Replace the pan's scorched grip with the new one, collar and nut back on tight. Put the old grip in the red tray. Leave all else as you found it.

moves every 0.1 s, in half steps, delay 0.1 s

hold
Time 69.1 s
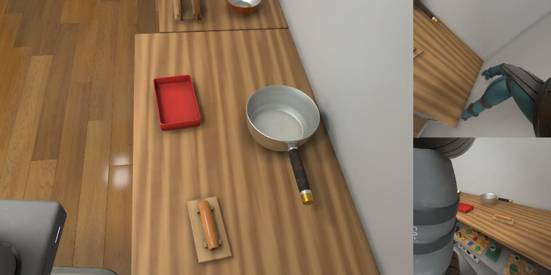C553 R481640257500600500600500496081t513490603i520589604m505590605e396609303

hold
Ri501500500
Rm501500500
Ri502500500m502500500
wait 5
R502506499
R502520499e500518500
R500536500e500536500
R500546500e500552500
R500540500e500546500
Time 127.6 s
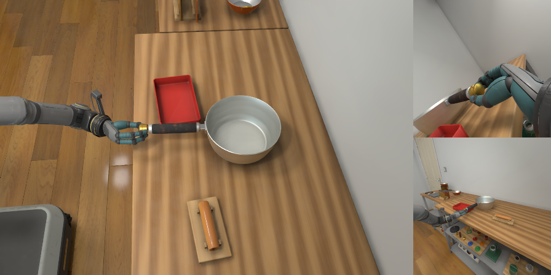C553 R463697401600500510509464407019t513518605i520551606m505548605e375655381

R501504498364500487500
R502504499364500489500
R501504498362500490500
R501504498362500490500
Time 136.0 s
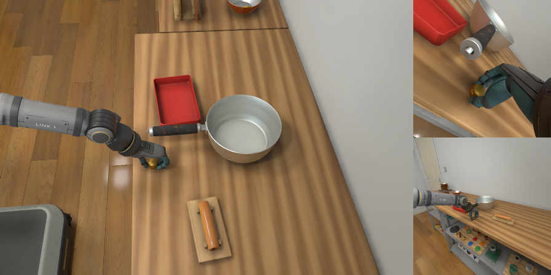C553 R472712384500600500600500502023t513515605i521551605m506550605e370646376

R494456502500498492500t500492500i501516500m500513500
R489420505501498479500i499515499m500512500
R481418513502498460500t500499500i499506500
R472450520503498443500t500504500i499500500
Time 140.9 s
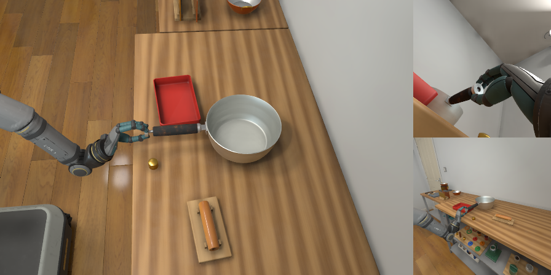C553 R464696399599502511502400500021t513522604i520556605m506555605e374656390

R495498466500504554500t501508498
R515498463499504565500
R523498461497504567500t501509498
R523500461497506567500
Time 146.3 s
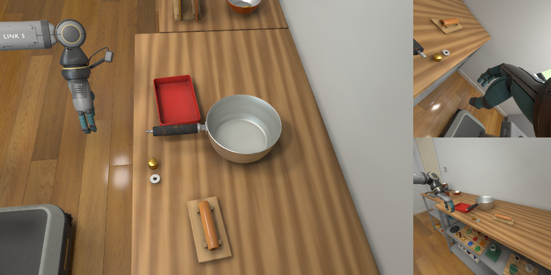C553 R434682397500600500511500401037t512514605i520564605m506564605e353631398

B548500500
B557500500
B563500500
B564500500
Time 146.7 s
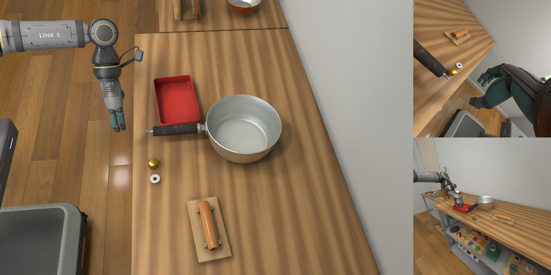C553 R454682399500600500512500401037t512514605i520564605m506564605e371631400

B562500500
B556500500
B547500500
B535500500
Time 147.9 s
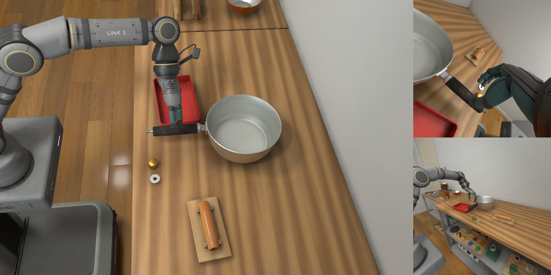C553 R485682402500600500512500401037t512514605i520564605m506564605e405631403

R497542495t500498500i500503500m500503500
R497558495
R499560496
R499552496
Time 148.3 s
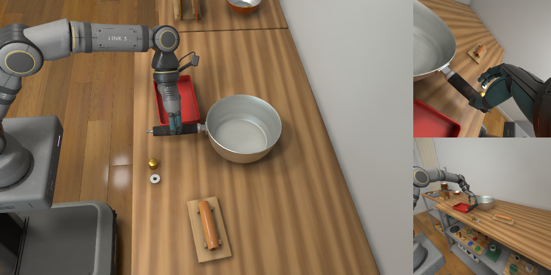C553 R485689402500600500512500401041t512513605i520566605m506567605e405631403

R499542498
R499524498
hold
hold
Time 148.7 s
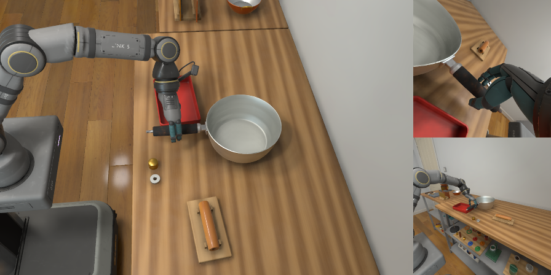C553 R485696402500600500512500401042t512512605i520566605m506567605e406632404

hold
Rt500504500i500497500m500497500
Rt500506500i500495500m500495500
Ri500495500
Rt500505500i500495500m500495500
Rt500504500i500495500m500495500
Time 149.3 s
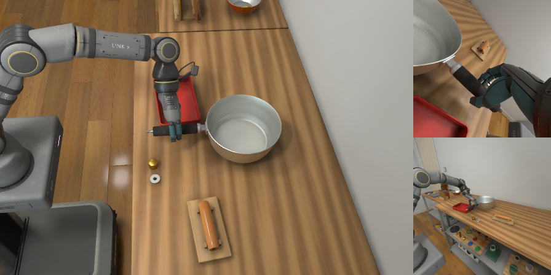C553 R485696402500600500512500401033t512517605i520562605m506563605e406632404

Rt500504500i500495500m500495500
Rt500504500i500495500m500495500
Rt500505500i500495500m500495500
Rt500501500i500499500m500499500
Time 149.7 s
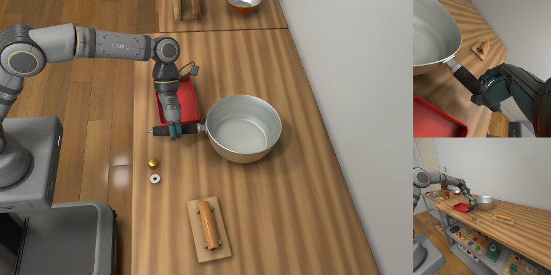C553 R485696402500600500512500401024t513520605i520557606m506557605e406632404

Rt501508498i499497499m499498499
Rt501514496i499494498m499495498
Rt502518495i499492498m499493497
R498500499t501516495i499492498m500492497
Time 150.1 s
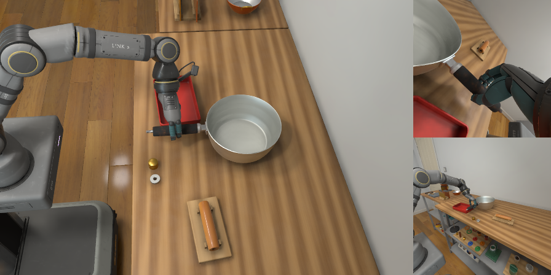C553 R485696402500600500512500401022t513522605i520556605m505556605e406632404

R482500496t501516495i499491497m500491497
R461500494
R433498491
R410498489
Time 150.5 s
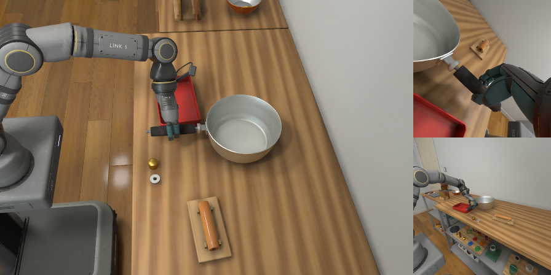C553 R482696402500600500512500401020t513522604i520555605m506555605e404630403

R397498486
R392498486
R391498486
R395496487
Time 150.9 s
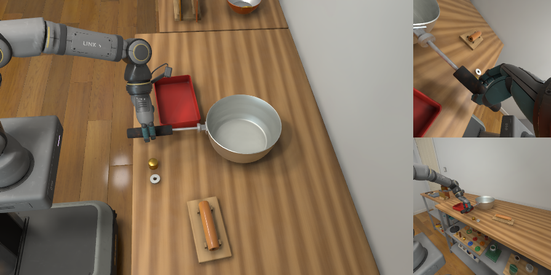C553 R465696400501600500512500401020t512522604i521555605m506555605e391622398

R410486489
R432468494
R465434499501494502500
R494408510501484502500
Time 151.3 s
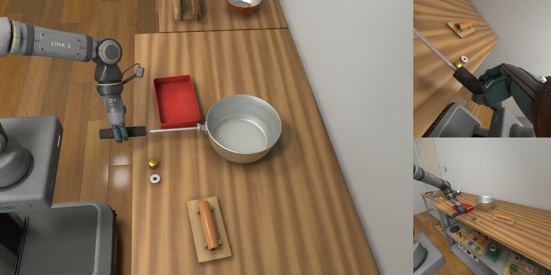C553 R449694398501600500512500401020t512522604i521555605m506555605e378617391

R523420525500466500500
R540454539498448501500
R548486549498436501500
R551496552500432500500
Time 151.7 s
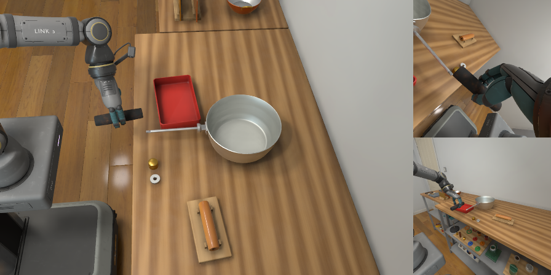C553 R450681401500600500529500404020t512522604i521555605m506555605e374616388

R551500552500432500500
R551500550500430500500
R551500550500430500500
R551500550502430499500
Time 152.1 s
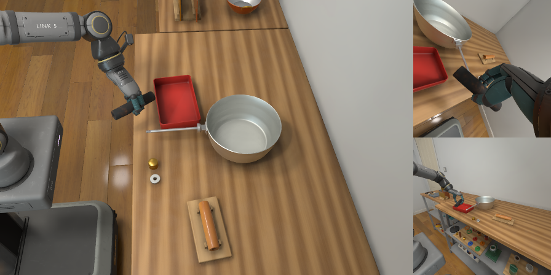C553 R459681411500600500565500424020t512522604i521555605m506555605e375616389

R551500552502432499500
R551500552502432499500
R551500550502430499500
R551498550502430499500
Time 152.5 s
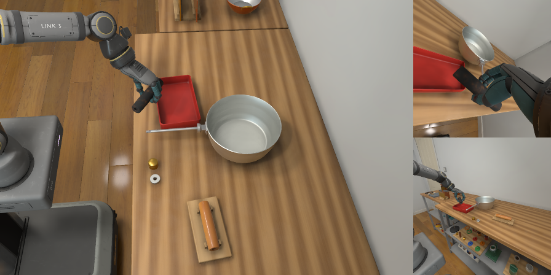C553 R468681420499600500590500457020t512522604i521555605m506555605e377617391

R551500550502430499500
R551500552502432499500
R551502552502430499500t503517495i498492498
R551508550501432498500
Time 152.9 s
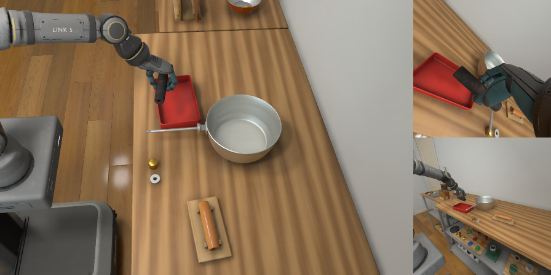C553 R476681430499600500600501499020t512522604i521555605m506555605e382618393

R547538543501440498500
R537566536502450499500
R523562523502468499500
R511534509
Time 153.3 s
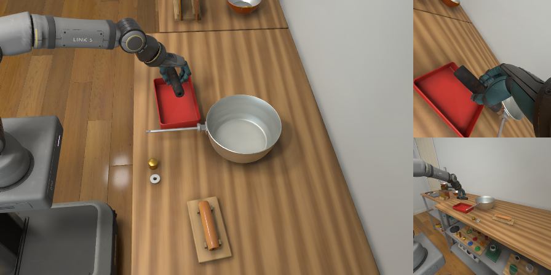C553 R484686438500600499593500536020t513522604i520556605m506555605e391621395

hold
hold
R501500498t501516496
R499506498
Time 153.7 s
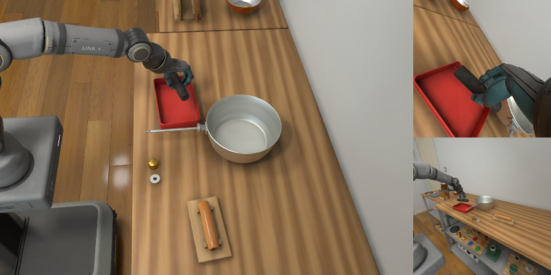C553 R486691439500600500591500542020t513522604i520556605m506555605e394622396

R496536499
R492570502501498502500
R492590502
R496588501
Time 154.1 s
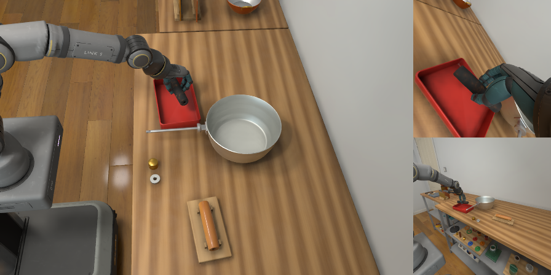C553 R485698440500600500591500542020t513522605i520555605m506555605e395623396

R498566499
R499544498t500517495
R499522498
hold
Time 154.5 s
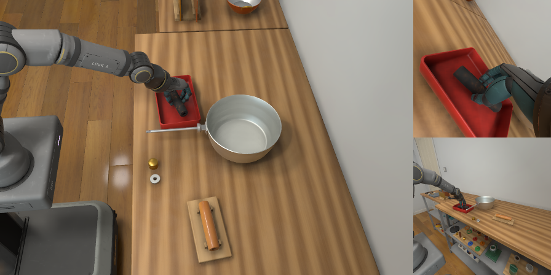C553 R484710440500600500591500543020t512522604i520555605m506555605e399625397

hold
hold
R501498498500502500500t501512497i500494499m500494498
Rt500504499i500498499m500498499
Rt500499500i500501500m500501500
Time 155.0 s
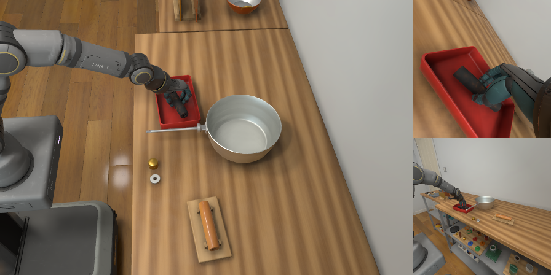C553 R484710440500600500591500542020t512522604i520555605m506555605e399625398

Rt500499500m500501500
R500498500500498500500t500499500i500502500m500502500
R500488500t500498500i500503500m500502500
R500446500t500495500i500506500m500506500
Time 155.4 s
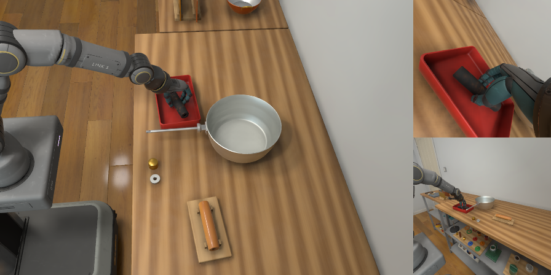C553 R484710440500600500591500542025t512520605i520557605m506557606e399625398

R501398498t501494500i500506500
R500362494t501496500i500504500
R504356482500502500500
R514390444500504500500
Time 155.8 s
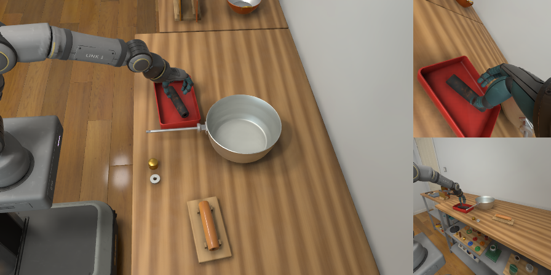C553 R484696440500600500591500543036t512515605i520563605m506563606e395623396

R525432400500506500500
R534470366500508500500
R537488353500510500500
R536496351500510500500
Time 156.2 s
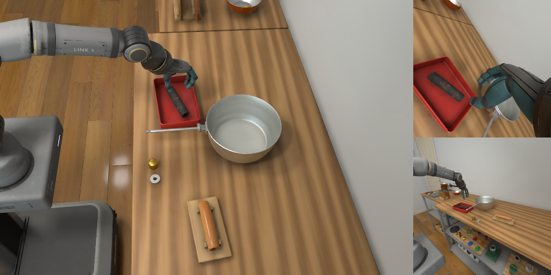C553 R488681426500600500592500540036t512515605i520564605m506563606e391620391

R536500351500510500500
R536500351500510500500
R538500351500510500500
R538502349498510501500
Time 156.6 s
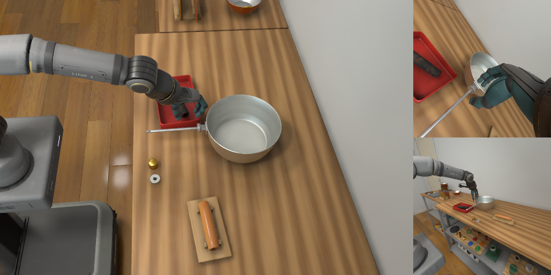C553 R494681400500600500594500534036t512515605i520564605m506563606e394621385

R536502349498510501500
R536500349500510500500
R536500351500510500500
R536502351500510500500
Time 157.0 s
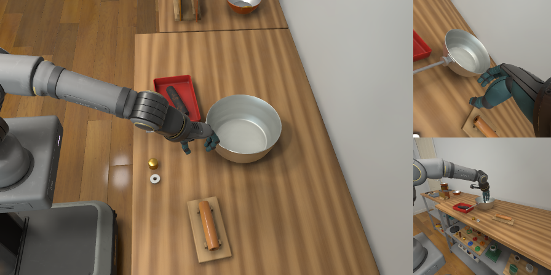C553 R501681374500600500596500528036t512515605i520564605m506563606e401625379

R536512358500510500500
R528548383500508500500
R521582416499506498500
R511574456
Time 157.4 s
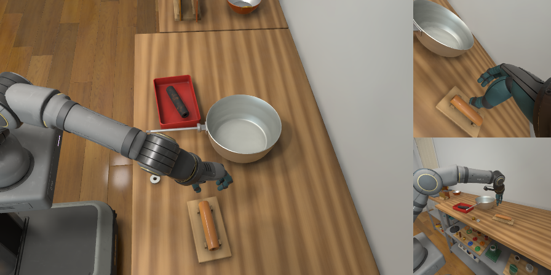C553 R507683349499600501597501523036t512515605i520564605m506563606e410634369

R505540480
R501510496
hold
hold
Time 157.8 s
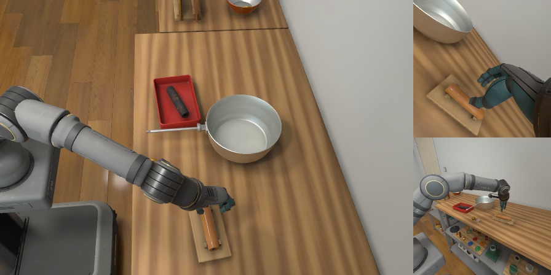C553 R509693343500600500598500522036t512515605i520564605m506563606e413638366

hold
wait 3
R494520502t500497500i500503500m500503500
R489544505500502500500
R486562504
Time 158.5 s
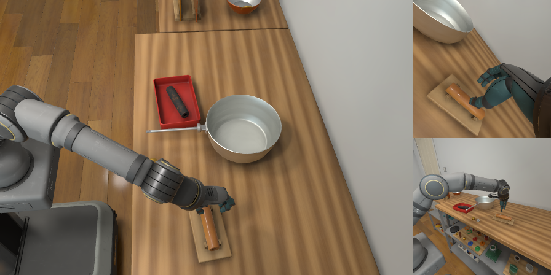C553 R509694343500600500598500522037t512514605i520564605m506564606e412637366

R490564503
R496556499
R498544501
R500528500
